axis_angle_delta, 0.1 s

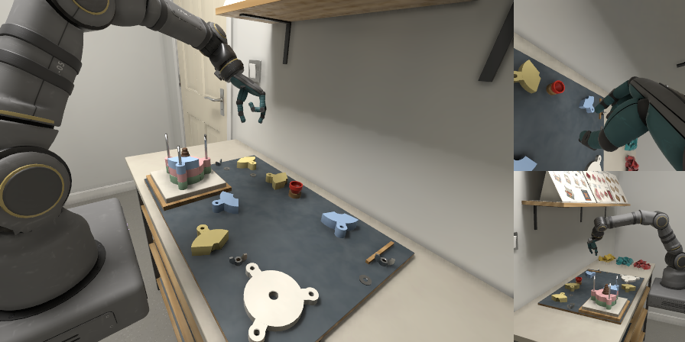R 519 135 258, -14 -25 -96, 83 -55 2, 20, tips 13 16 104, 12 62 106, 5 36 62. Base. Camera 169 -379 409, 53 72 -45, 82 -57 5

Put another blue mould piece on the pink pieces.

position: 4.0 -6.2 -0.3; rotation: -0.28 0.23 -0.93 3.2; gripper: 2.0; thumb: 0.0 0.0 0.0; index: 0.0 0.0 0.0; middle: 0.0 0.0 0.0
base: 0.0 0.0 0.0
